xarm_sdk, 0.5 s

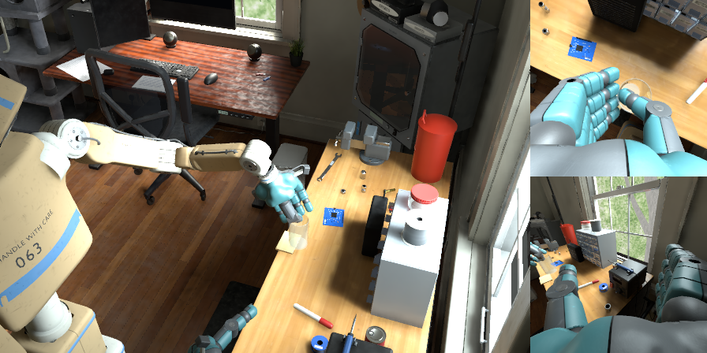R 666 -49 259, 71 70 -7, 70 -71 -6, 156, tips 0 -96 181, 43 93 184, 14 93 184, -14 93 184, -43 93 184. L 574 494 155, 41 21 -89, 44 -90 -1, 0, tips 0 11 180, 43 -9 183, 14 -9 183, -14 -9 183, -43 -9 183. Camera 906 -701 1306, -26 73 -63, 94 34 -1
right.set_servo_cartesian([665.8, -49.3, 259.3, -139.2, -84.7, 3.6])
right.set_gripper_position(850)
right.move_thumb(0.0, -95.8, 180.6)
right.move_index(42.7, 92.9, 183.7)
right.move_middle(14.2, 92.9, 183.7)
right.move_ring(-14.2, 92.9, 183.7)
right.move_little(-42.7, 92.9, 183.7)
left.set_servo_cartesian([574.1, 494.4, 154.7, -179.3, -27.7, 25.6])
left.set_gripper_position(0)
left.move_thumb(0.0, 11.4, 179.5)
left.move_index(42.7, -9.2, 182.9)
left.move_middle(14.2, -9.3, 182.9)
left.move_ring(-14.2, -9.3, 182.9)
left.move_little(-42.7, -9.2, 182.9)

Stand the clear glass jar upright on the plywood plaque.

right.set_servo_cartesian([666.2, -49.5, 258.9, -138.6, -84.7, 3.0])
right.move_index(42.7, 92.8, 183.7)
right.move_middle(14.2, 92.8, 183.7)
right.move_ring(-14.2, 92.8, 183.7)
right.move_little(-42.7, 92.8, 183.7)
left.set_servo_cartesian([540.8, 525.9, 131.3, -178.8, -27.4, 27.8])
left.move_thumb(0.0, -7.4, 170.7)
left.move_index(42.7, -1.4, 179.3)
left.move_middle(14.2, -1.4, 179.3)
left.move_ring(-14.2, -1.4, 179.3)
left.move_little(-42.7, -1.4, 179.3)
